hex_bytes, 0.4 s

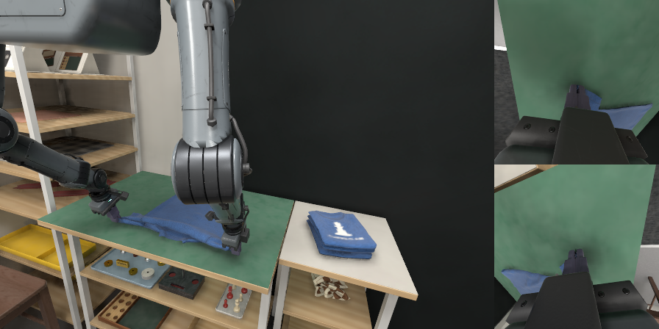R 0 548 688, 10 94 33, -28 34 -90, 3. L -481 548 839, 10 94 33, 28 -35 89, 3. Base. Camera 571, 2 33 94, 100 -7 0

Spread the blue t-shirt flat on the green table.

800800800800800800BCB800800800800800800BB6800800800
